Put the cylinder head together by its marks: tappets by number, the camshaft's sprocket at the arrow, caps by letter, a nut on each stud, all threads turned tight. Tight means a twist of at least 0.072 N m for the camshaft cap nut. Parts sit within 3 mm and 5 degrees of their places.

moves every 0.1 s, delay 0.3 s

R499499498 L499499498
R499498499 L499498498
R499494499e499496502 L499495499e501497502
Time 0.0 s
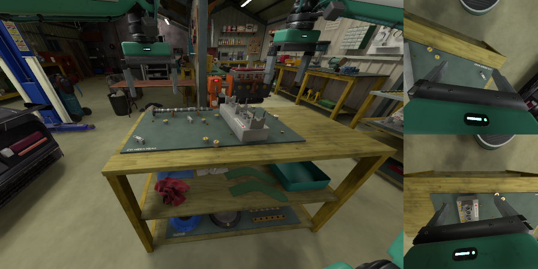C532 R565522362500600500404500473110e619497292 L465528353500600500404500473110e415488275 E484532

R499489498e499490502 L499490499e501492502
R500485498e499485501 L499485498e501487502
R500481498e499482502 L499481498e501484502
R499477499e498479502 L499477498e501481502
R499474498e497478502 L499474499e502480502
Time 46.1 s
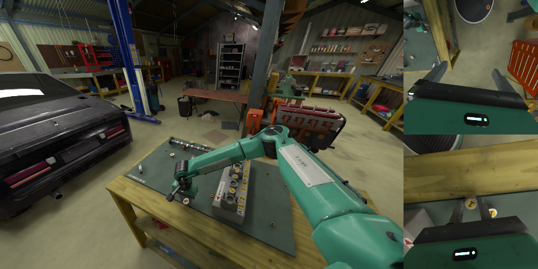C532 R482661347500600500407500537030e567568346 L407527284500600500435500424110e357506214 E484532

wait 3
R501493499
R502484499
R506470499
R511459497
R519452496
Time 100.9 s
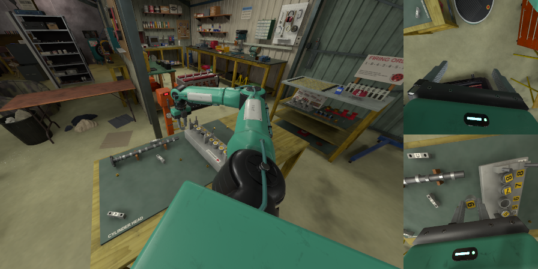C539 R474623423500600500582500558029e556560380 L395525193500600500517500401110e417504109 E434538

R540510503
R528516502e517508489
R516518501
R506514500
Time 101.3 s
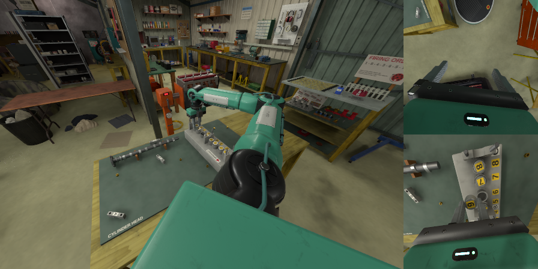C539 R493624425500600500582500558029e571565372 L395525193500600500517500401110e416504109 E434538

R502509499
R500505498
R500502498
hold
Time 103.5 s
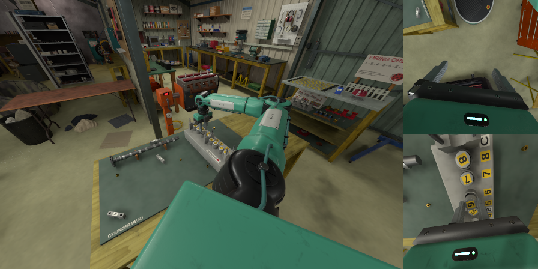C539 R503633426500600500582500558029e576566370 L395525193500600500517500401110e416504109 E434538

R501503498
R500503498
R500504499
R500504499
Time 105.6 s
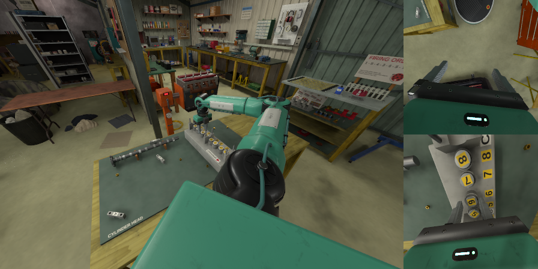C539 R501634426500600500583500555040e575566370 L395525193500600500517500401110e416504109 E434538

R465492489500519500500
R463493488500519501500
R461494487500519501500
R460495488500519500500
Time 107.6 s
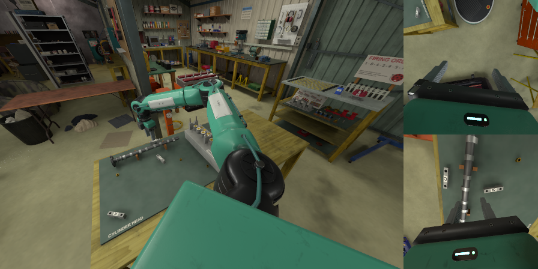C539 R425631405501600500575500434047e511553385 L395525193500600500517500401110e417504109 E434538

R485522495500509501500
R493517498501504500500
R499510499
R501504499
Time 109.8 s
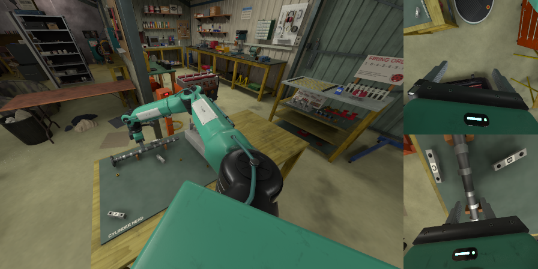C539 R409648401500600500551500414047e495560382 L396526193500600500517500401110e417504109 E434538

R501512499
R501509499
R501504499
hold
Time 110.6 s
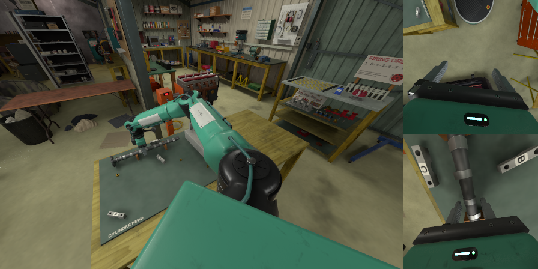C539 R409657401500600500551500414047e492564381 L396526193500600500517500401110e417504109 E434538

R500499500
hold
hold
R500496500
R500491500
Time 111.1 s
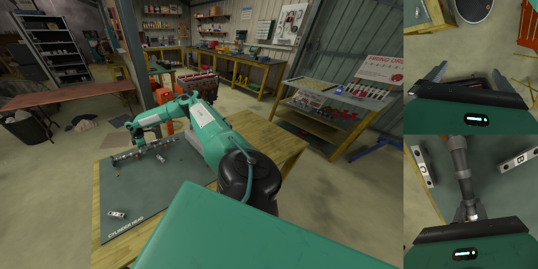C539 R409657401500600500551500414024e492564381 L396526193500600500517500401110e417504109 E434538

R500482500
R502470500500499500500
R506458499500496501500
R513449498500492501500
R521450499500487501500e526480506
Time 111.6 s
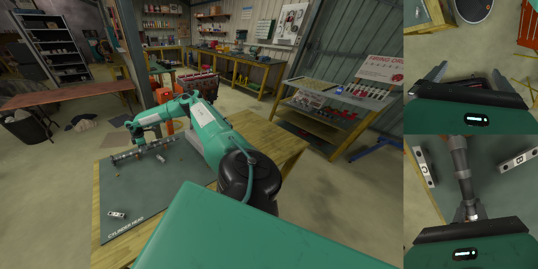C539 R410655401501600500551499414024e494564380 L396525193501600500517499401110e417504108 E434538

R528454499500484501500e532481506
R534462500500483501500e538487505
R538464500500482501500e542491504
R541467500500482501500e542496503
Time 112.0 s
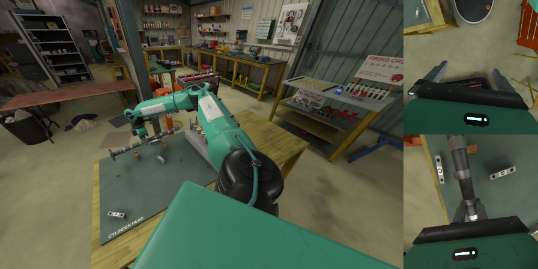C539 R416638401499600499564500423024e502557383 L396525193500600500517500401110e417504108 E434538

R544467500500482501500e545497501
R547470499500483501500e546502499
R548472499500483501500e549504496
R548475499500482501500e546506494
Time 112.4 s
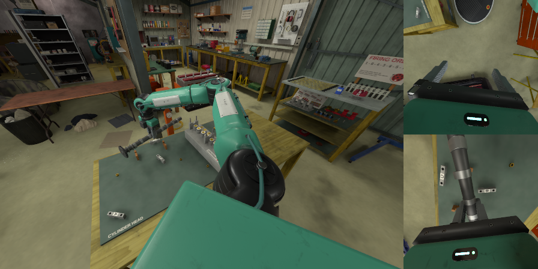C539 R431626402498600499583501444024e520552384 L396525193500600500517499401110e417504108 E434538

R549477500500482501500e546510492
R551478500500482501500e547513489
R551480500500483501500
R551481499501483501500
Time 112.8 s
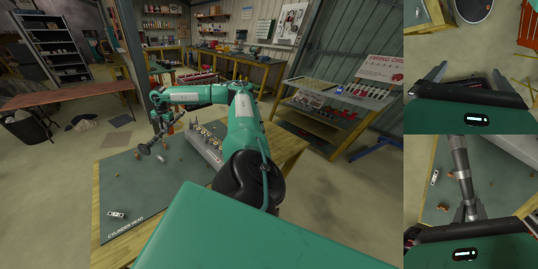C539 R451617402497600498595502469024e541554383 L396525193500600500517500401110e417504108 E434538

R552483500501482501500
R551485500500482502500e539520480
R550487500500483502500e537521479
R550490499501483501500e536520477
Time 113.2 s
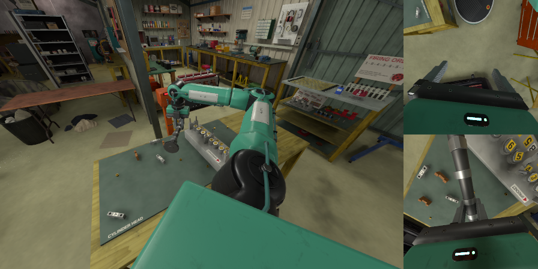C539 R472612403496600497600504495024e561561377 L395525193500600500517500401110e416504108 E434538

R550492499501483501500e531520477
R548495499501483501500
R546497500501483501500
R541501500501484501500
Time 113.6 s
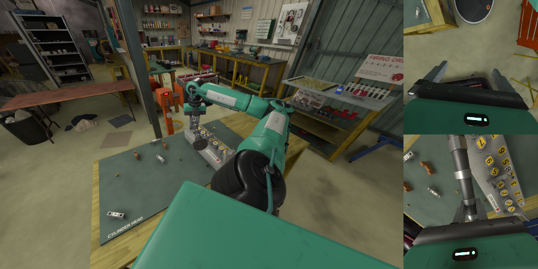C539 R493609403494600496597506523024e577569368 L395525193500600500517500401110e416504108 E434538

R536505499500485501500e524502478
R528510499500489501500
R521513499500492501500
R512517499501496500500
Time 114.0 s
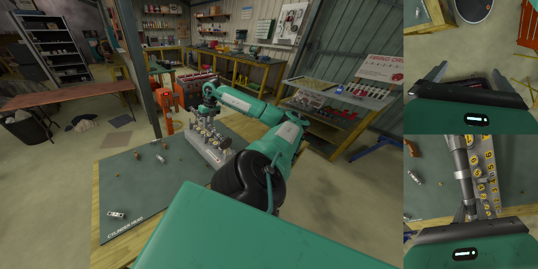C539 R511611404493600495588508548024e589576358 L395525193500600500517500401110e416504109 E434538

R505519498
R501517498
R501512498e501501499
R501506498e499504500
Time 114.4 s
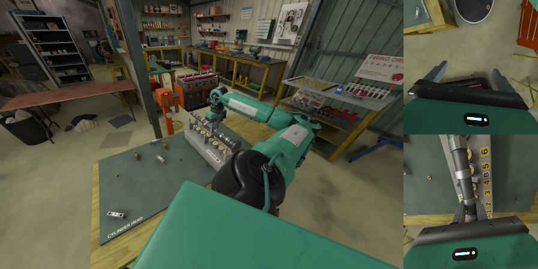C539 R518620404493600495582508557024e595576351 L395525193500600500517500401110e416504109 E434538

R501500498e500501500
R500496498e499500501
R500495498
hold
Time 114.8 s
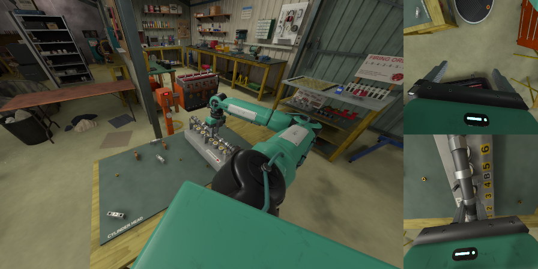C539 R518627404493600495582508557024e596577350 L395525193500600500517500401110e416504109 E434538

hold
hold
hold
hold
hold
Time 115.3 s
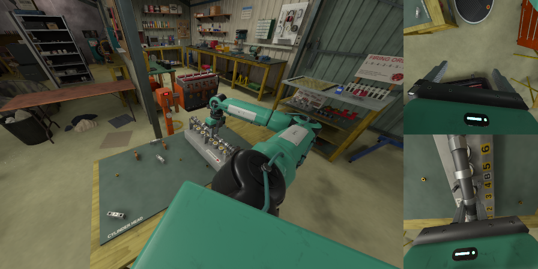C539 R518628404493600495582508557024e596577351 L395525193500600500517500401110e416504109 E434538

hold
R500493497
hold
hold
R501493498
hold
R501493498500500501500
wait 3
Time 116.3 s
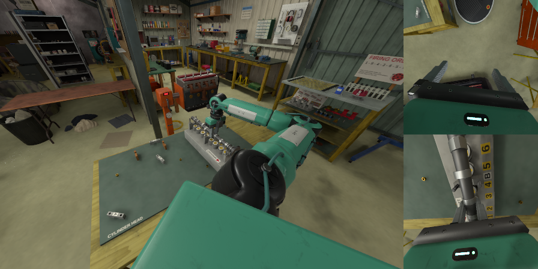C539 R518627404493600495582508557024e596577350 L395525193500600500517500401110e416504109 E434538

R500495498
R500496498
R500498498501500501500
R500499499
R501499499500499502500
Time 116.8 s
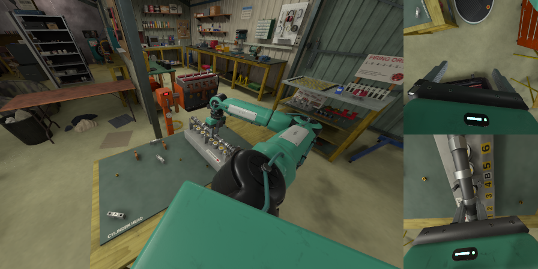C539 R518628404493600495582509557024e596577350 L395525193500600500517500401110e416504109 E434538

R501498498
R501499498
R500499498
R500499498
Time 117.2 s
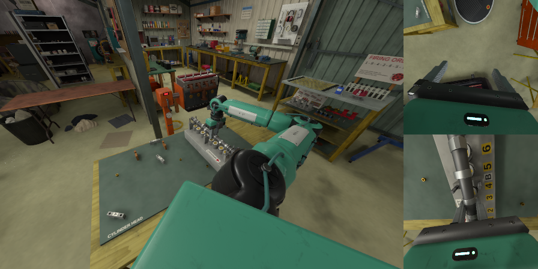C539 R518630404491599495581510557024e596577350 L395525193500600500517500401110e416504109 E434538

R500499498
R501499498
R501499498
R500499498
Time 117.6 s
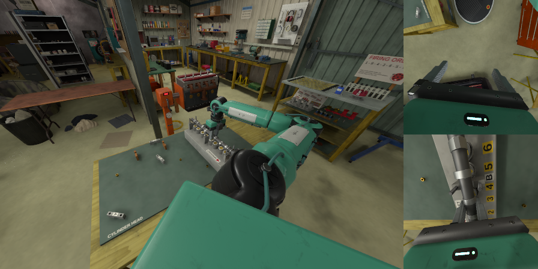C539 R518632404491599495581511557024e597577350 L395525193500600500517500401110e416504109 E434538

R500499498
R500498499e499504500
R501497498
R501496498
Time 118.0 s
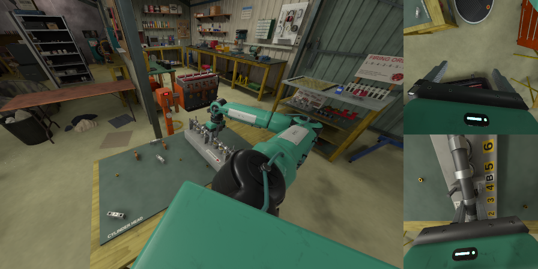C539 R518634404491599494581511557024e596577350 L395525193500600500517500401110e416504109 E434538

hold
hold
R501494498
hold
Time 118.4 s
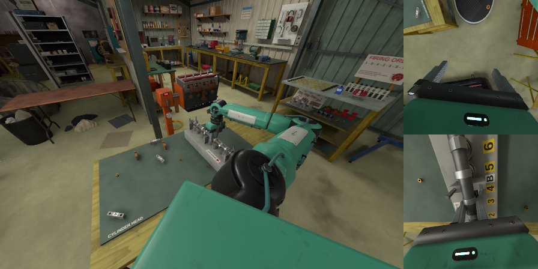C539 R518636404491599495581510557024e596578350 L395525193500600500517500401110e416504109 E434538

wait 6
R501493498500500500518
R500498498
hold
hold
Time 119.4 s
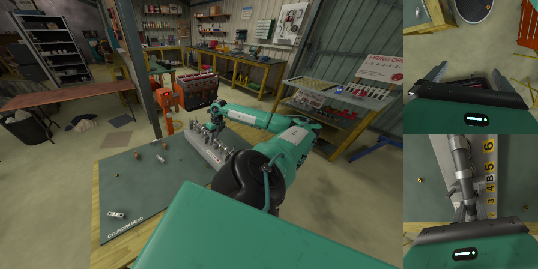C539 R518636404491599495581511557024e597578350 L395525193500600500517500401110e416504109 E434538

hold
R501497499
R501491499
R501481498
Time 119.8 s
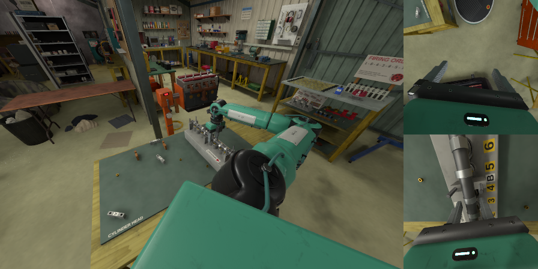C539 R518635404491599495581511557042e596578351 L395526193500600500517500401110e416504110 E434538

R500469498e500501500
R499465499e497501503
R495468500501498500488
R485476502501494500500
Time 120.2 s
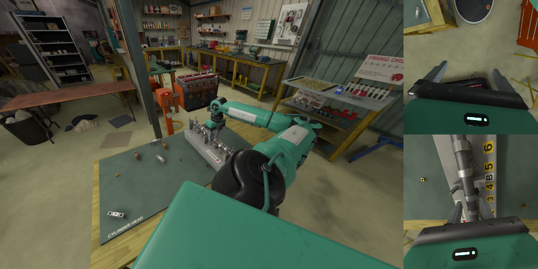C539 R518630404491599495581511557042e596577350 L395525193500600500517500401110e416504109 E434538

R473482505502488500500
R462487508502484499500e473487529
R456491510502482499500e467486532
R452495510502481500500e463484532
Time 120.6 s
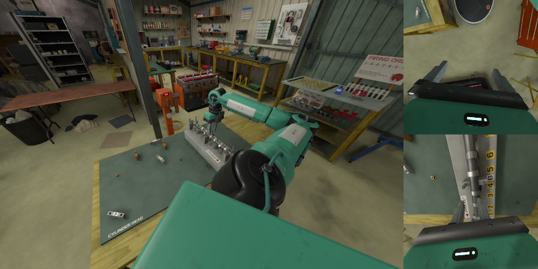C539 R513619405491599496578510562030e594577353 L395526193500600500517500401110e415504109 E434538

R451498510502481500500e461483530
R449501510502481500500
R449502511503481500500
R448505511503480499500
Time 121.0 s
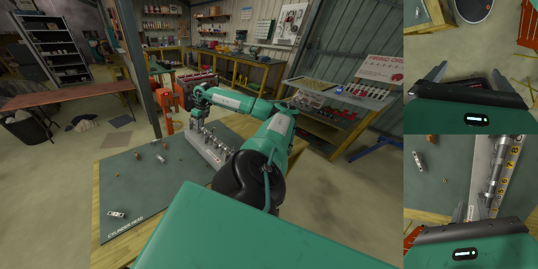C539 R495616410493600496559507581030e582570365 L395525193500600500517500401110e416504109 E434538

R448506511502481500500
R447509511502481500500
R448510511502481500500
R448512510502480499500
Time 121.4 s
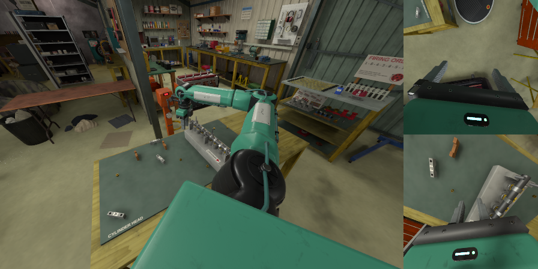C539 R476618414495600497537505593030e563562377 L395526193500600500517500401110e416504109 E434538

R450514510502481499500e442489509
R451516510502481500500
R453517511502481500500
R456522510502481499500
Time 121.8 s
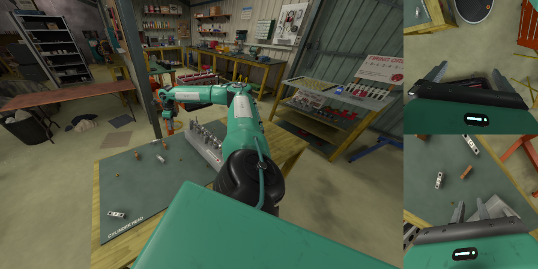C539 R451623420497600498506502600030e540556384 L395525193500600500517500401110e416504109 E434538

R458525509501481500500
R462528508501481500500
R468532507501482500500
R478534505502486499500
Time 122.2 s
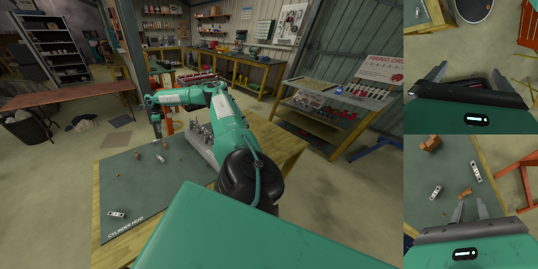C539 R431632424499600499479501598030e517555385 L395526193500600500517500401110e417504109 E434538

R488532503501491500500
R496524501501496500500
R500515500
R501507500
